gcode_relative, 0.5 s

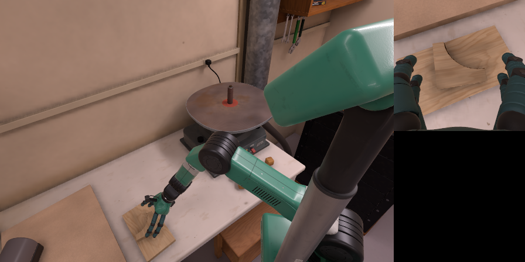R 133 650 72, -34 59 -74, 87 50 0, 126, tips 18 -74 147, 18 74 147, -18 74 146, -18 -74 146. Camera -266 283 956, 74 20 -64, 20 -98 -7

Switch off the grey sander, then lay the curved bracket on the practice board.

G91 G1 X9.7 Y-61.3 Z77.5
